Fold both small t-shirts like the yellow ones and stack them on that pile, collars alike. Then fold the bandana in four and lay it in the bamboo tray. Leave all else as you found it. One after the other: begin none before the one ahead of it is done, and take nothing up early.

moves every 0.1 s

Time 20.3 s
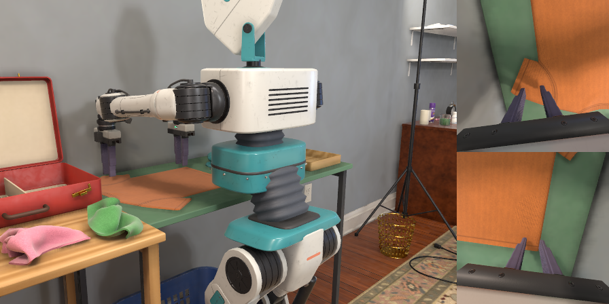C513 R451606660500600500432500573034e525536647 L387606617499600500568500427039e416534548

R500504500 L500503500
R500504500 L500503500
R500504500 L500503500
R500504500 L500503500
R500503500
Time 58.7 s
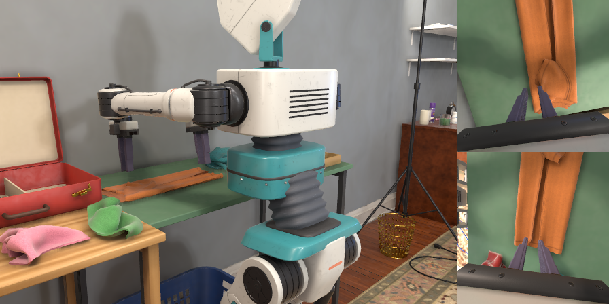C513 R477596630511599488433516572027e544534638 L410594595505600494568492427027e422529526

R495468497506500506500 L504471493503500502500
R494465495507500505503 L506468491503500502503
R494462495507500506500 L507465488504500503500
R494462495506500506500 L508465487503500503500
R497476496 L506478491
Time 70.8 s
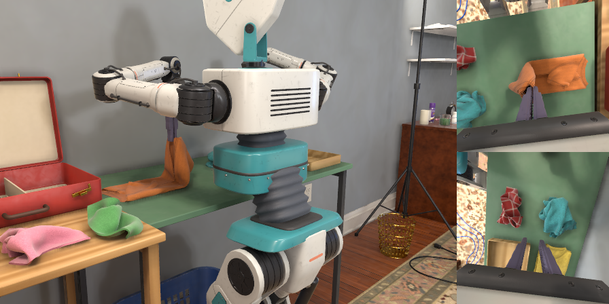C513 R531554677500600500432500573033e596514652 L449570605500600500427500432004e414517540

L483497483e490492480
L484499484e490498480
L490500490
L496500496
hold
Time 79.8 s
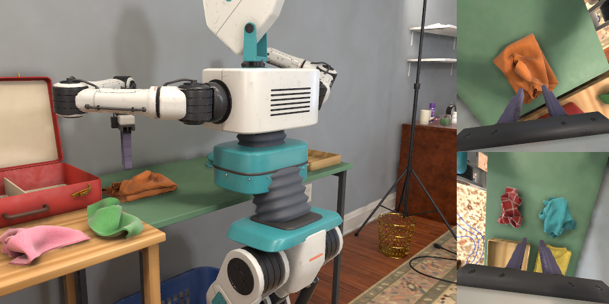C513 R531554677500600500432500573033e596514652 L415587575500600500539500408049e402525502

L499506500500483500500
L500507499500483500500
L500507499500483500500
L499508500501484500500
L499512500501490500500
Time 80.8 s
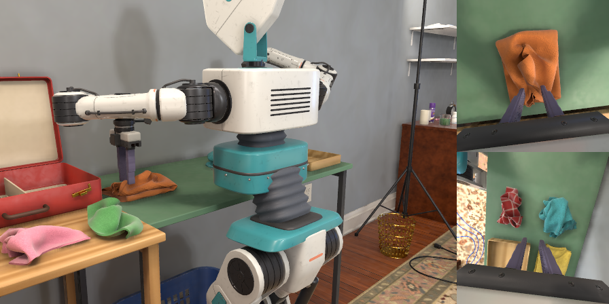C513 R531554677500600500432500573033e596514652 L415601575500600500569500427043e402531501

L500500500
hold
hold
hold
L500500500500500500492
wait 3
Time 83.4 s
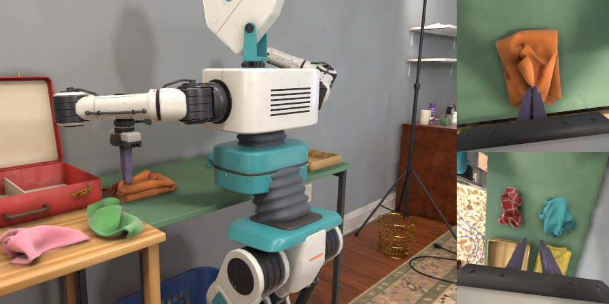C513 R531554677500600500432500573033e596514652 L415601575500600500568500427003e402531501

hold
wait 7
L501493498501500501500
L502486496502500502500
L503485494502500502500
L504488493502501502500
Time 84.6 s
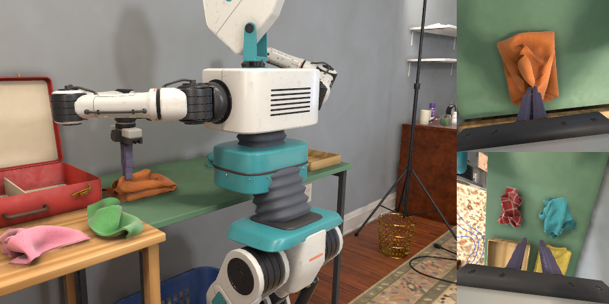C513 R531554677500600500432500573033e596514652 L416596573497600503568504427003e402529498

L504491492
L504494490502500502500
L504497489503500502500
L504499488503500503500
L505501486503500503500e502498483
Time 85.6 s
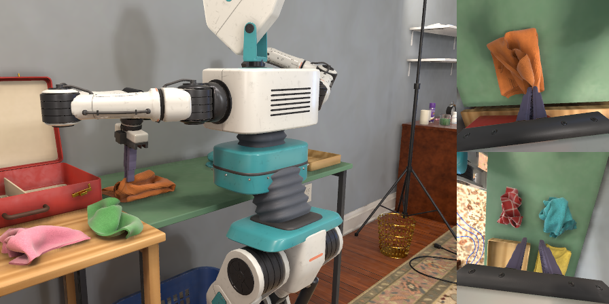C513 R531554677500600500432500573033e596514652 L420595560488598513567517428003e404528480

hold
hold
hold
L506487503499502500500
L512475506498504499500
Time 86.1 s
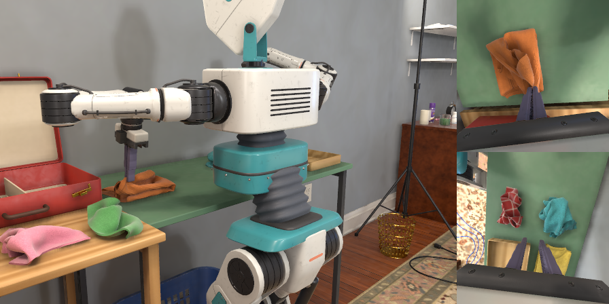C513 R530554677500600500432500573033e596514652 L421593560489599512566517427003e404527481

L514471507497506499500
L515473508497506498500
L516475509497506498500
L516477510498506499500
L517480510498505499500
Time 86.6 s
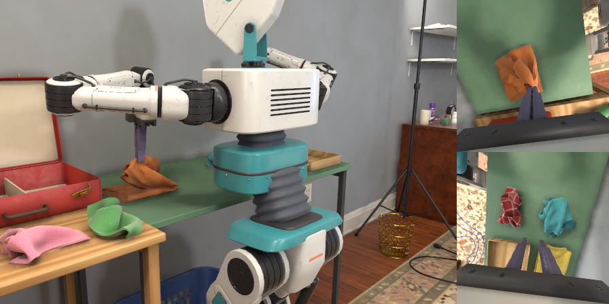C513 R531554677500600500432500573033e596514652 L430578564492599508558512419003e402521492

L518482510497505498500
L518484512497505498500e501486525
L519486513498505498500
L520488513499505498500
L520489514499505499500
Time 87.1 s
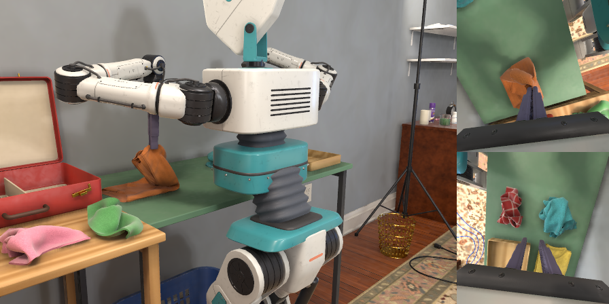C513 R531554677500600500432500573033e596514652 L440570571496600505550506414003e403515506

L521489516499504499500
L523489516498504498500
L523491517498505498500
L524493518499505498500
L524495518499505498500
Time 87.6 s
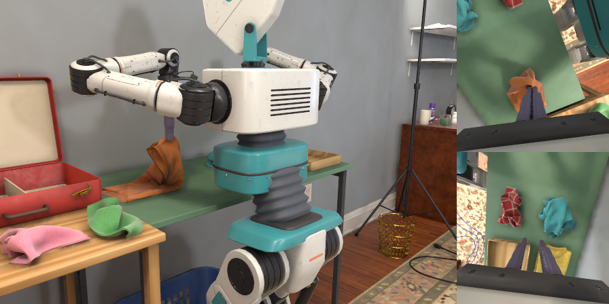C513 R531554677500600500432500573033e596514652 L452565580499600501543502410003e407511522

L523496517499504499500
L515498511499503499500
L505500504
hold
hold
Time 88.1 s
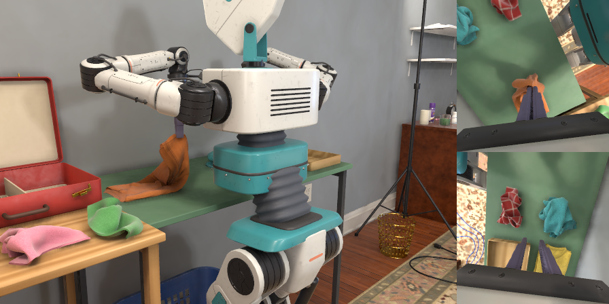C513 R530554677500600500432500573033e596514652 L459564585500600500539500408003e410510530

hold
hold
hold
hold
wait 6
L507503508500505500500
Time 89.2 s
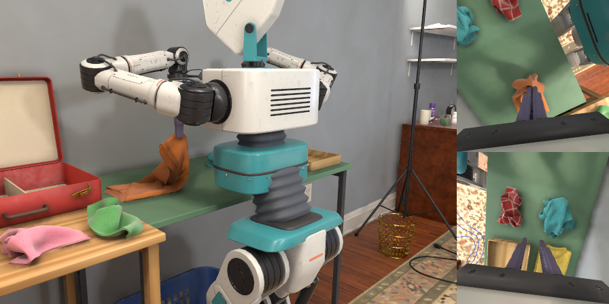C513 R531554677500600500432500573033e596514652 L459564585500600500539500408003e410510530

L514506515500511500500
L516508517500513500500
L515508516501513500500
L514508516501514500500
L515509516501514500500
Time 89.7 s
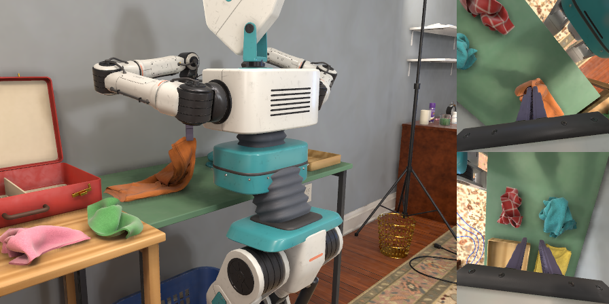C513 R531554677500600500432500573033e596514652 L468568594500600500514500401003e415512540

L514510516500513500500
L514510515500513500500
L513510515501513500500
L513510515501513500500
L513511515501513500500
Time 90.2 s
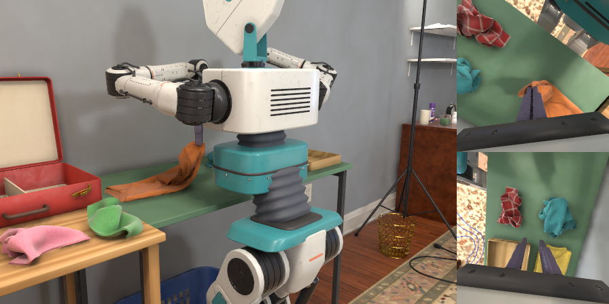C513 R531554677500600500432500573033e596514652 L475574603500600500489500401003e421516550

L512511514500513500500
L511511514500514500500
L511512514501514500500
L511513513501514500500
L510513513500514500500
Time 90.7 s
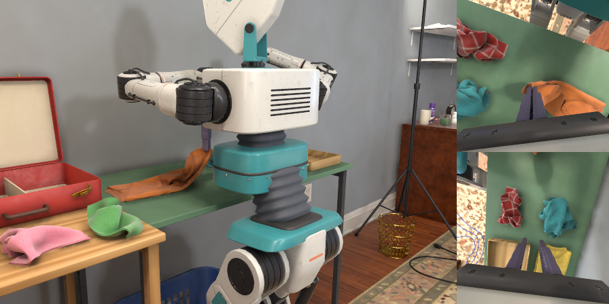C513 R531554677500600500432500573033e596514652 L481581610500600500463500407003e427519557

L510513513500513500500
L510514513501513500500
L509515513501514500500
L510516512500514500500
L510516512500513500500
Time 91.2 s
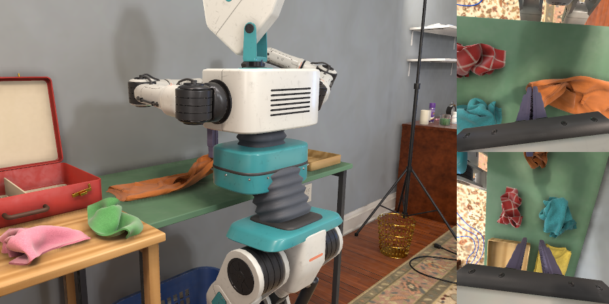C513 R531554677500600500432500573033e596514652 L487589617500600500440500420003e434524562

L510517511501513500500
L510519510501510499500
L511521510500507499500
L511522510500506500500
L510522509501505501500
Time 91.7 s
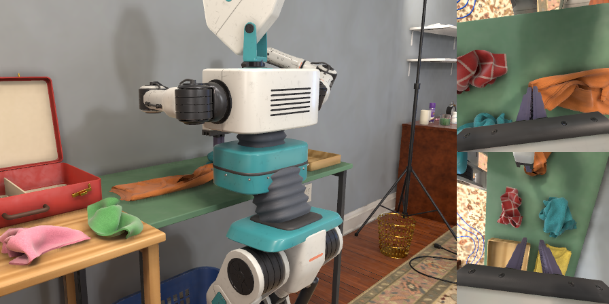C513 R531554677500600500432500573033e596514652 L492600623500600500428500430003e441529567

L506513505501503500500
L501504502
hold
L500500500
hold
R498500500500501500500
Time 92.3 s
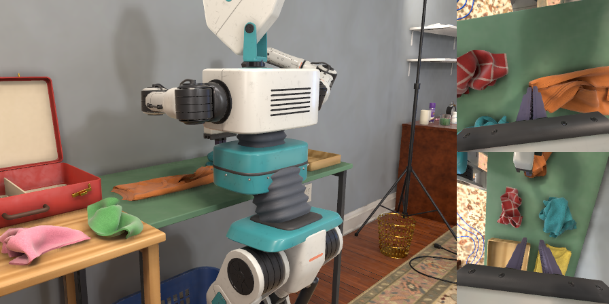C513 R531554677500600500432500574033e596514652 L493602623500600500427501432003e442531568

R489501502500507500500
R479502503500513500500
R475503503500516500500
R475504502500516500503
R475505501501516500500
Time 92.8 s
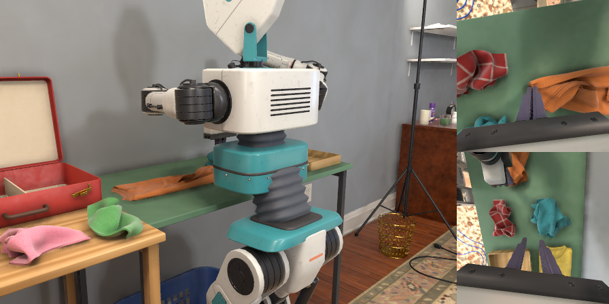C513 R520555678500600500450501587033e587513654 L493602623500600500427500432003e442531568

R475506500501516500500
R475506499500516501500
R475507498500516501500
R475507497500516500500
R475508495500516500503
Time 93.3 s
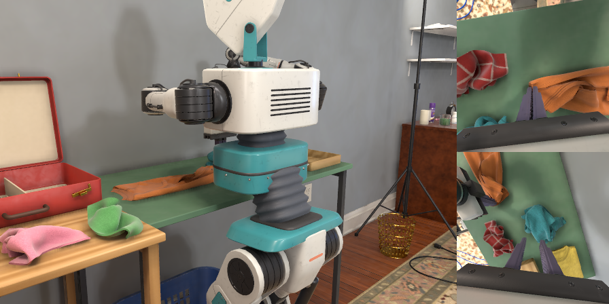C513 R505559677501600500482500598039e575512656 L493602623500600500427500432003e442531568

R476509494501516501500
R477509494501516501500
R478508492500516501500
R478509491500516500503
R478510490500517500500
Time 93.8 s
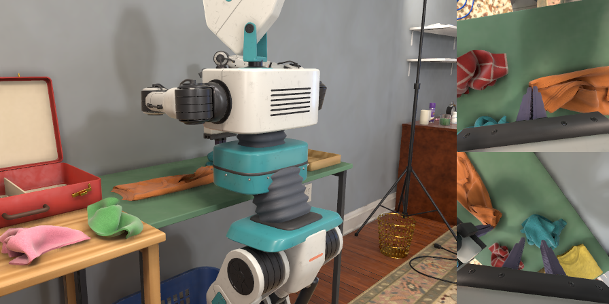C513 R493564673500600500513500599042e565513657 L493602623500600500427500432003e442531568

R478511489500518500500
R478512488500518500500e483500498
R477514487501518501504e483500498
R477515486501518501500e483502498
R477516485500518500500
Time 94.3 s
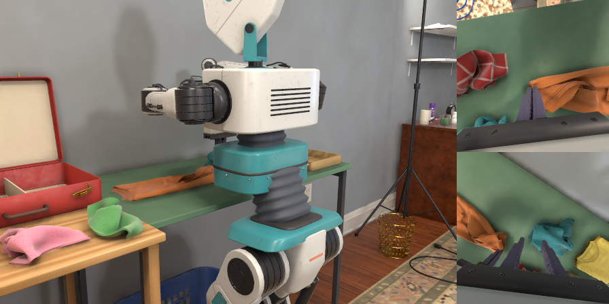C513 R480571665500600500546500589046e555513656 L493602623500600500427500432003e442531568

R476517484500518500500
R476518483500518501504
R477519482500518501500
R479517483500517500500
R486511489500510500500
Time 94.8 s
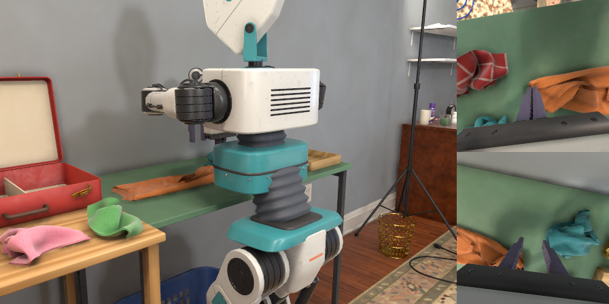C513 R468581656501600500572499569050e543517653 L493602623500600500427500432003e442531568

R495504496500503501500
hold
hold
R500506491495500496510
R500514482491500491520
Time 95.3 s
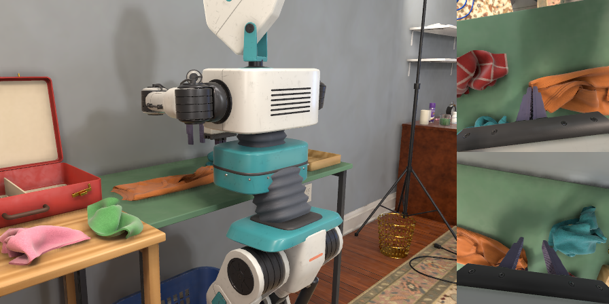C513 R468583653504600495573500568050e541518653 L493602623500600500427500432003e442531568

R499517478489500489500
R499517478489500489530
R500517479489500490500
R500516481490500491500
R500510488494500494500
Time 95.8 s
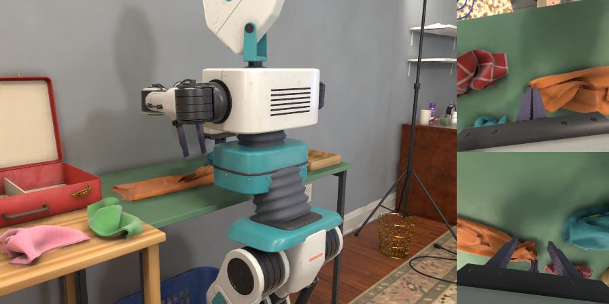C513 R467592642522594476573500568080e527525646 L493602623500600500427500432003e442531568

R500503495498500498500
hold
hold
R503505497501500501489 L504500497
R508510493503500503477 L508500493
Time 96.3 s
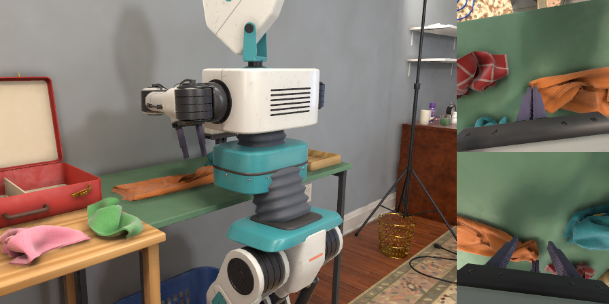C513 R468594641522595476573500568080e527526646 L494602622500600501427501431003e442531568

R511512491504500503500 L509500493
R510512492503500503466 L508500494
R507512492503500503500 L506500494
R507511493503500503482 L505501495
R506511494502500503500 L504501496
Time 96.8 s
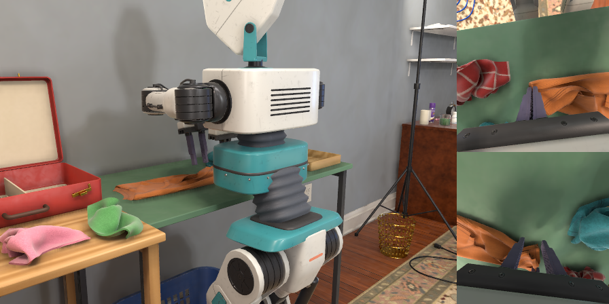C513 R473600636516597483573500568045e536528651 L498602619500600501427501431003e443531568

R505511495501500502500 L503501497
R505511495501500501500 L502501498
R504509495501500501500 L502502499
R503506497501500501500
hold
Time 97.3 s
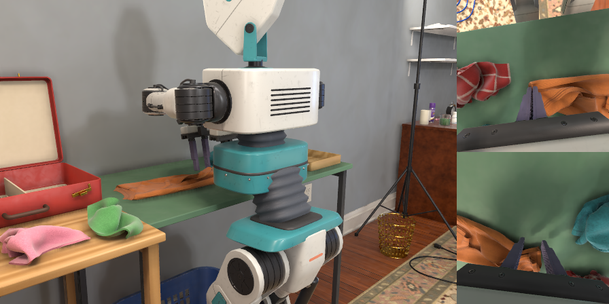C513 R475605634514598485573500568045e540530653 L499603618500600501427501432003e443531568

R500500500
L500500499
hold
R501500500 L500500500
R507501500497500497500
R513502499493500493500
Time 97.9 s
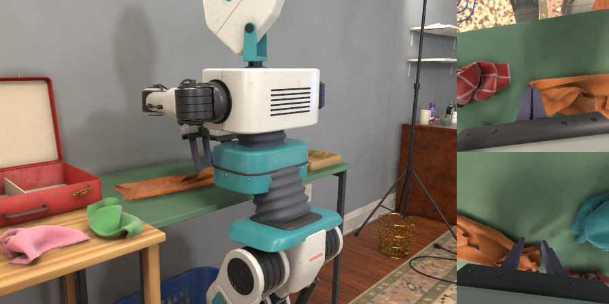C513 R477605634517597481573500568045e540530653 L499603618500600501427501432003e443532568

R513504497491500492500
R511504496492500492500
R510505495
R508506494
R507507494500500500500
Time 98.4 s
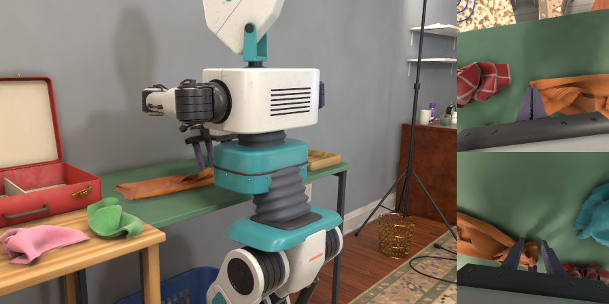C513 R483608632525593473573500568045e539533652 L499603618500600500427501432003e443532568

R506507495
R503505497
hold
hold
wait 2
R501501500
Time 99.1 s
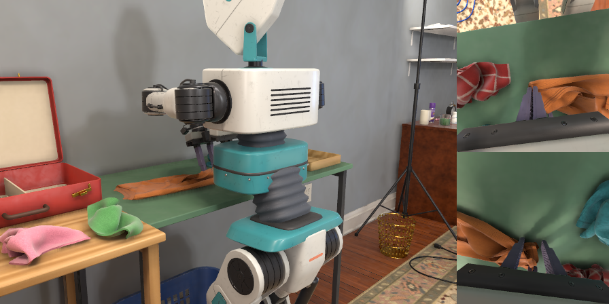C513 R484609630525593473573500568045e541534653 L499603618500600500427501432003e443532568

hold
R500501499
R500501499
hold
R501501500
R500501500
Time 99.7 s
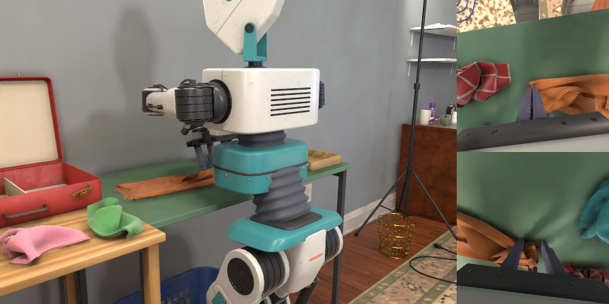C513 R484610630525593473573500568045e541535653 L499603618500600500427501432003e443532568

R500501500500500500492
hold
hold
hold
hold
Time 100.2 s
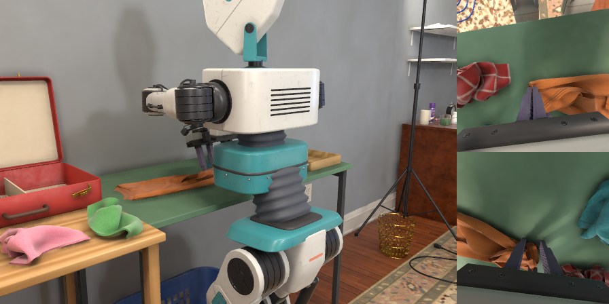C513 R484610630525593473573500568037e541535653 L499603618500600500427501432003e443532568

hold
R500501500500500500492
hold
R500502499
hold
R501502499500500500495
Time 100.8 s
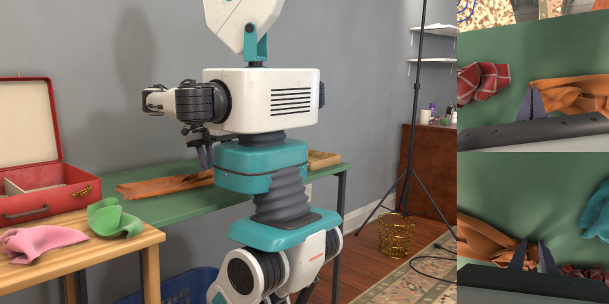C513 R484610630525593473573500568029e541535653 L499603618500600501427501432003e443531568

hold
R501501500
hold
R501502500500500499493
hold
hold
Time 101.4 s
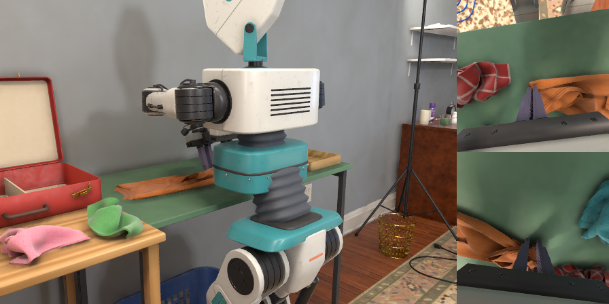C513 R484610630525593473573500568018e541535653 L499603618500600501427501432003e443532568

R501501500
R501501500500499500493
hold
hold
hold
R501501500500500499497
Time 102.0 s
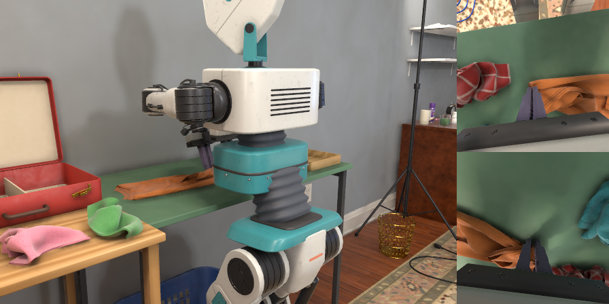C513 R484610630525593473573500569011e541535653 L499603618500600500427501432003e443532568

hold
hold
hold
R501501500500500500495
hold
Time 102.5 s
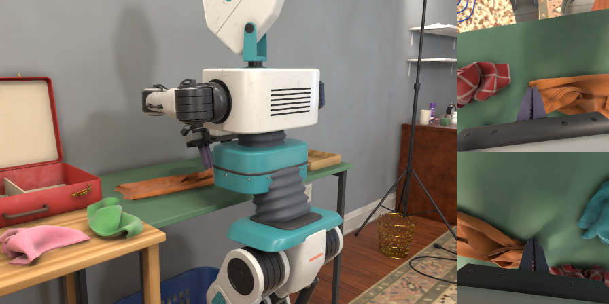C513 R484610630526593473573500569003e541535653 L499603618500600501427501432003e443532568

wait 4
R501502500
hold
hold
hold
R498496505501501501500 L500500501
R495491509502501501500 L500500502
R492488511502500502500 L500500503
R491489511502500502500 L500500503
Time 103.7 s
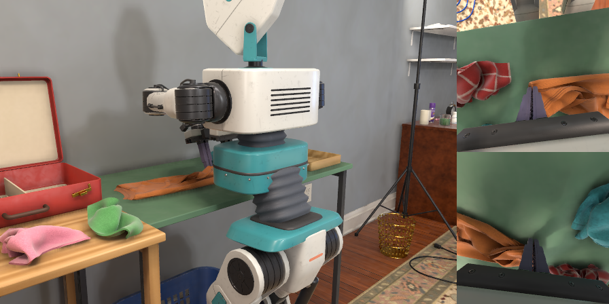C513 R482607634524594475573500568003e540533653 L499603619500600500427500432003e443532568

R491490512502501502500 L500500503
R491492513503501502500 L500500502
R491494513503500503500 L500500502
R490495514503500504500
R489495515504500504500 L501501501
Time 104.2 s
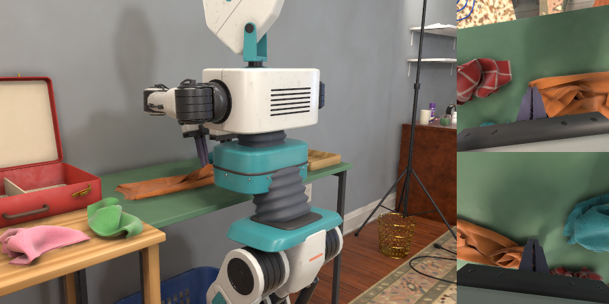C513 R477603641519596479574500568003e539530652 L498603621500600501427500432003e444531568

R488495515504500504500 L501501501
R488497515504500503500
R487498517504500503500 L502500500
R486498518504500504500 L502500499
R488498516503500504500 L500500501
